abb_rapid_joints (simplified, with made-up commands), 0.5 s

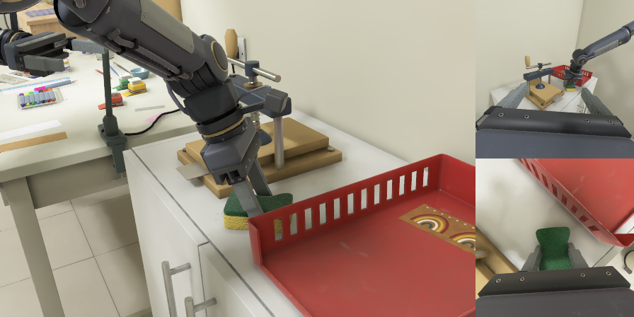R joints -4 46 12 87 121 -54 89, 582 -166 27, 27 -23 -94, -65 -76 0, 51. L joints 25 9 -8 129 85 70 30, 426 198 210, 64 -76 -7, -77 -64 -1, 110. Torso joints 429. Camera 287 -719 396, 39 82 -42, 89 -46 -7
T_ROB_R: MoveAbsJ [-4.3,46.4,11.9,86.9,121.3,-54.0,88.6], v10, fine, tool0;
T_ROB_R: g_MoveTo 51.4;
T_ROB_L: MoveAbsJ [25.2,9.2,-7.7,129.1,85.0,70.2,30.1], v10, fine, tool0;
T_ROB_L: g_MoveTo 110.0;
Set_torso [429.3];

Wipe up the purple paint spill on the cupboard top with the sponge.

T_ROB_R: MoveAbsJ [-6.3,41.5,11.0,97.9,119.1,-51.2,95.9], v100, fine, tool0;
T_ROB_R: g_MoveTo 50.0;
